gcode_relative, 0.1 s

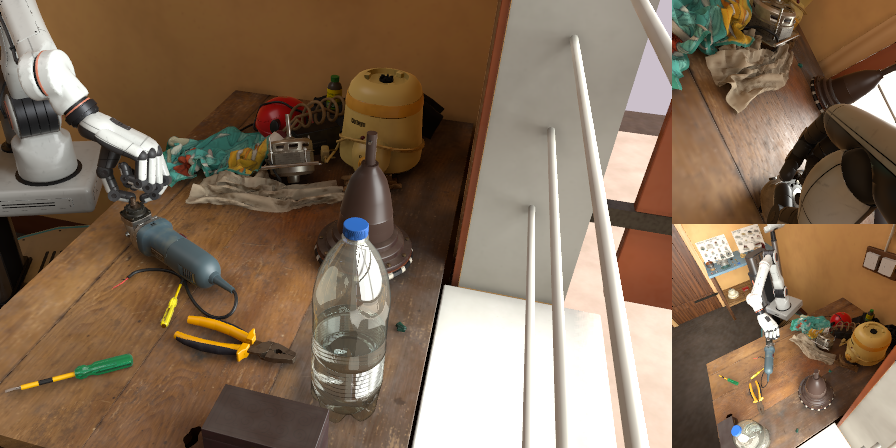R 374 -488 827, -1 -30 -95, 100 -1 -1, 0, tips 24 53 155, 26 80 157, 9 61 101, -14 58 89, -31 58 79. Base. Camera 589 -1586 1511, 14 81 -56, 99 -15 3

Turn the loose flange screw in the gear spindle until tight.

G91 G1 X0.6 Y0.4 Z0.4 A0.1 B-0.2 C4.3 S0.0
M100 (ring) 0.5 -0.5 1.6
